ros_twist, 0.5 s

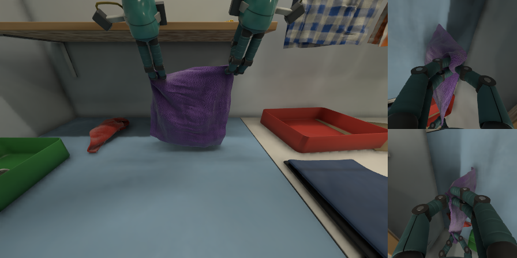R 560 -99 268, 49 11 -87, -87 0 -49, 0, tips 0 -8 147, 12 4 147, -12 4 148. L 566 91 257, 50 -2 -87, 86 15 49, 0, tips 0 12 146, 12 -7 146, -12 -5 148. Base. Head 0 29. Camera 199 0 289, 88 0 -48, 0 -100 0

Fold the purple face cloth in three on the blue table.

right_twist: {linear: {x: -0.038, y: 0.001, z: -0.036}, angular: {x: 0.00, y: -0.02, z: 0.00}}
right_gripper: {position: 0.000}
right_thumb: {thumb_x: 0.000, thumb_y: 0.000, thumb_z: 0.000}
right_index: {index_x: 0.000, index_y: 0.000, index_z: 0.000}
right_middle: {middle_x: 0.000, middle_y: 0.000, middle_z: 0.000}
left_twist: {linear: {x: -0.030, y: 0.000, z: -0.063}, angular: {x: 0.00, y: -0.03, z: 0.00}}
left_gripper: {position: 0.000}
left_thumb: {thumb_x: 0.000, thumb_y: 0.000, thumb_z: 0.000}
left_index: {index_x: 0.000, index_y: 0.000, index_z: 0.000}
left_middle: {middle_x: 0.000, middle_y: 0.000, middle_z: 0.000}
cmd_vel: {linear: {x: 0.000, y: 0.000}, angular: {z: 0.000}}
head: {pan: 0.00, tilt: 0.00}
